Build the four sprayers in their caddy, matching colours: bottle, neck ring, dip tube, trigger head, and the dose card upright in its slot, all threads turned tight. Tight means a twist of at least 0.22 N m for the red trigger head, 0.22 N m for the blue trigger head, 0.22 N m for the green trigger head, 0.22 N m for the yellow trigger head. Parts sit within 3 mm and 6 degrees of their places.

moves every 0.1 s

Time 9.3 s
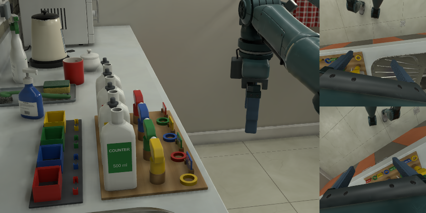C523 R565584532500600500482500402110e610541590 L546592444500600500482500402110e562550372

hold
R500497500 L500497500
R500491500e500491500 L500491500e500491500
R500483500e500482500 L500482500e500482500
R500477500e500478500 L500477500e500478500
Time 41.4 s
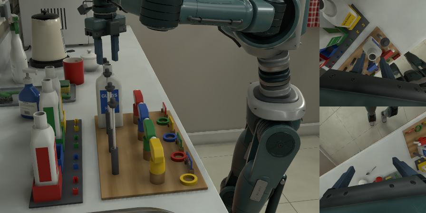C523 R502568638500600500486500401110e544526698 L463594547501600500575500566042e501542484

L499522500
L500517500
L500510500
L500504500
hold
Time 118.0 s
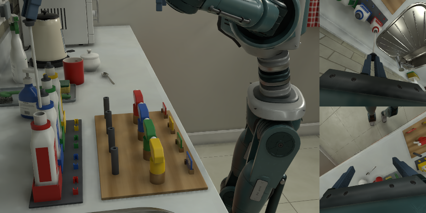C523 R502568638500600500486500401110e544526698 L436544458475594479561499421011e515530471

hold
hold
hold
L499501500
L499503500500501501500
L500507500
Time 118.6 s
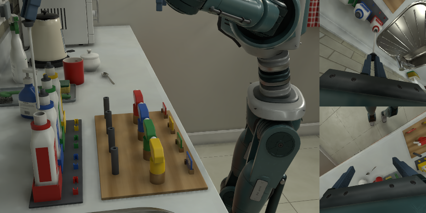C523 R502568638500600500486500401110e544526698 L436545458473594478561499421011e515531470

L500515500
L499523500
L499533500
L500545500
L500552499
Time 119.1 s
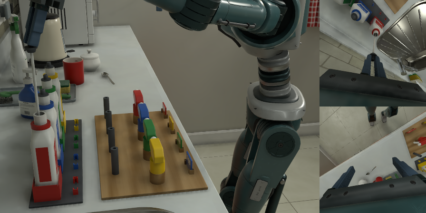C523 R502568638500600500486500401110e544526698 L436560458473594478561499420011e519539464

L500554500
L500552500
L500547500
L500538500
L501527500
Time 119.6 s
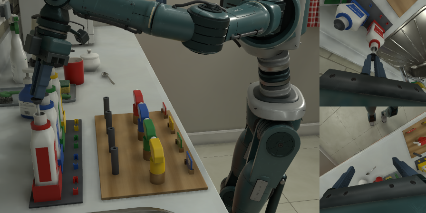C523 R502568638500600500486500401110e544526698 L436587458473594478560499420011e523549459

L501517500
L500510500
L500507500
L500505500
L500503500
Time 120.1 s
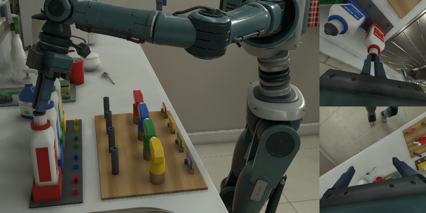C523 R502568638500600500486500401110e544526698 L436593458473594478560499420011e524551458

hold
hold
L500500500500500500517
hold
hold
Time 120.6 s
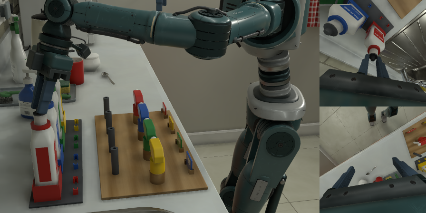C523 R502568638500600500486500401110e544526698 L436594458473594478560499420026e524551458

hold
hold
hold
L501493500500500500516
L504487501500499499500
L516491504501495499500e510495494
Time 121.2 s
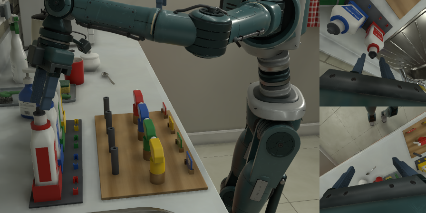C523 R502568638500600500486500401110e544526698 L438590459474594478562499421044e524550458

L531499507502489498500e518497489
L547507509504481496500
L557512511507475494500
L559519510509470494500
L556524508509468494500
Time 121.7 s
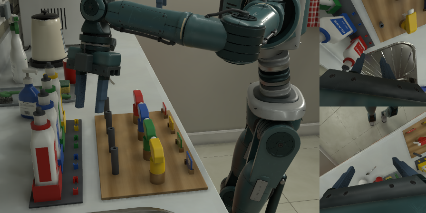C523 R502568638500600500486500401110e544526698 L466597464490598481590500455044e539551451

L554527507510468495500
L552529507511468496500
L552531507510470498500
L550530507509473499500
L542525506507480499500
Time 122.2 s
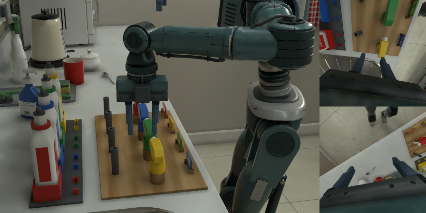C523 R502568638500600500486500401110e544526698 L494612468501600496600499510044e562552445

L530517504505488500500e529501499
L515509502502495500500
L504503501501498500500
hold
hold
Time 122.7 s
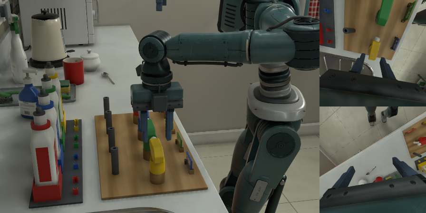C523 R502568638500600500486500401110e544526698 L500616469501600500598499518044e570553445

L501509499500501500500
L501518499
L501522499500501499500
L500521500
L500516500
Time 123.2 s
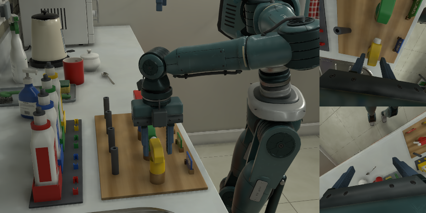C523 R502568638500600500486500401110e544526698 L500626469502600500599498516044e568552445

L500509499
L500504500
hold
L500500500
L500500500500500500460
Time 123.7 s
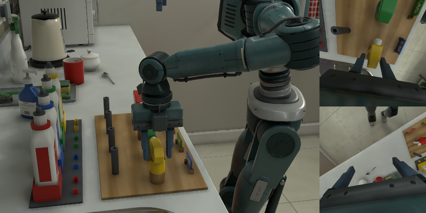C523 R502568638500600500486500401110e544526698 L501627468502600500599498516043e568552445

L500500500500500500460
L500500500500500500461
hold
hold
hold
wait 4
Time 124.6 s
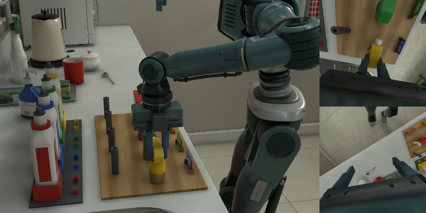C523 R502568638500600500486500401110e544526698 L500627468502600500599499516023e568552445

L500488500
L500475500
L499466501
L496460505
L487458514501499500500
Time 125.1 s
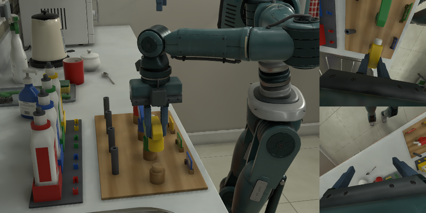C523 R502568638500600500486500401110e544526698 L499610470501600500599499517023e569552445

L479460523503497501500
L472465530505496501500
L467470535506495501500
L463475539506494501500e455497508
Re500499501 L461480540507494502500e455493511
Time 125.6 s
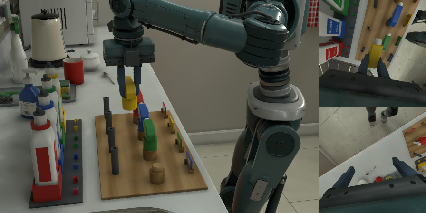C523 R502568638500600501486500401110e544526698 L481593489499600510597499526023e549552448

L461484541507494503500
L461485542507494503500
L461486543507494503500
L460487543507494503500
L461488542507494503500
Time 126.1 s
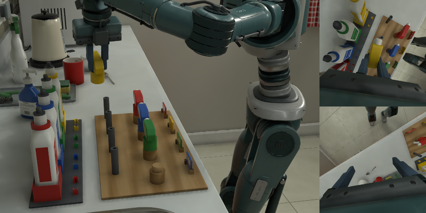C523 R502568638500600500486500401110e544526698 L459586512492597522593499537023e526549458

L461488542506494503500
L460487542505495504500e466490530
L459488541505496503500
L459492539503498502500
L460497535501499502500
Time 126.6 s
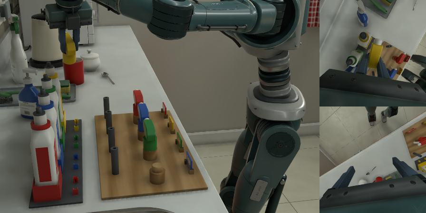C523 R502568638500600501486500401110e544526698 L436580534487595529590499543023e506545476

L467501527
L476505517
L487504507
L496502501
hold
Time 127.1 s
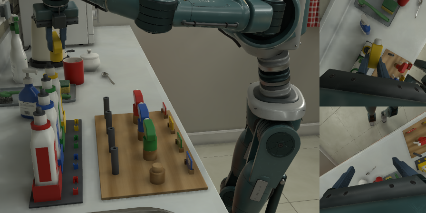C523 R502568638500600500486500401110e544526698 L428581541486595528590501544023e499545488

hold
L494501496
L488503493
L488507494
L492511496501500500500
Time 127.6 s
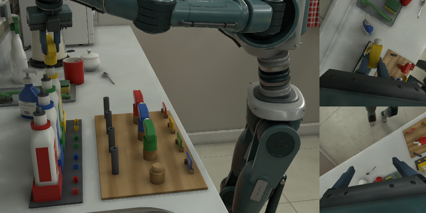C523 R502568638500600500486500401110e544526698 L423584539486595529590500543023e497545490

L496511499
L499508500500500500500
L499504502499500500500
L498502505497500499500
L497501506491500496500
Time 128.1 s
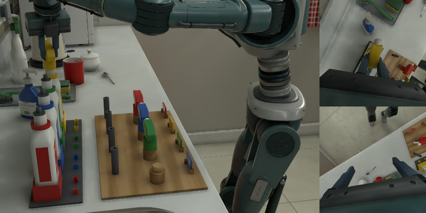C523 R502568638500600500486500401110e544526698 L422587540488596526590500543023e496546493

L496501506485500493500
L497502506481500491500
L498503505481500491500
L499502503488500495500
hold
